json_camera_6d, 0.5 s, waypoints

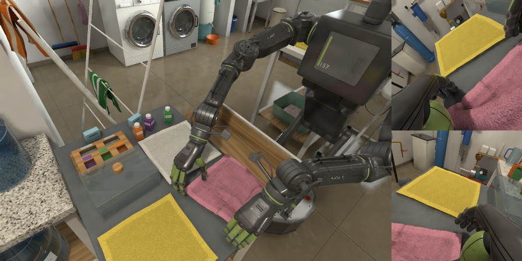R -7 171 697, 15 89 44, -78 38 -50, 71, tips 15 5 125, 21 91 126, 4 90 126, -13 90 122, -28 92 108. L 128 274 631, -12 67 73, 77 -40 49, 80, tips 15 -1 125, 21 -96 125, 4 -96 126, -12 -97 122, -27 -97 106. Base. Camera 1495, 6 -72 -70
{"right": {"position": [-0.007, 0.171, 0.697], "rotation": [0.611, 0.262, -0.747, -0.777, 0.380, -0.502], "gripper": 0.071, "thumb": [0.015, 0.005, 0.125], "index": [0.021, 0.091, 0.126], "middle": [0.004, 0.090, 0.126], "ring": [-0.013, 0.090, 0.122], "little": [-0.028, 0.092, 0.108]}, "left": {"position": [0.128, 0.274, 0.631], "rotation": [-0.623, -0.624, 0.471, 0.773, -0.401, 0.492], "gripper": 0.080, "thumb": [0.015, -0.001, 0.125], "index": [0.021, -0.096, 0.125], "middle": [0.004, -0.096, 0.126], "ring": [-0.012, -0.097, 0.122], "little": [-0.027, -0.097, 0.106]}, "base": [0.000, 0.000, 0.000]}

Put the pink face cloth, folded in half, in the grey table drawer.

{"right": {"position": [-0.016, 0.134, 0.676], "rotation": [0.637, 0.302, -0.710, -0.761, 0.393, -0.516], "gripper": 0.096, "thumb": [0.015, -0.012, 0.123], "index": [0.021, 0.106, 0.124], "middle": [0.004, 0.106, 0.126], "ring": [-0.013, 0.107, 0.122], "little": [-0.028, 0.104, 0.102]}, "left": {"position": [0.131, 0.259, 0.618], "rotation": [-0.625, -0.624, 0.469, 0.774, -0.416, 0.476], "gripper": 0.082, "thumb": [0.015, 0.002, 0.124], "index": [0.021, -0.096, 0.125], "middle": [0.004, -0.096, 0.126], "ring": [-0.012, -0.097, 0.122], "little": [-0.027, -0.098, 0.106]}, "base": [0.000, 0.000, 0.000]}
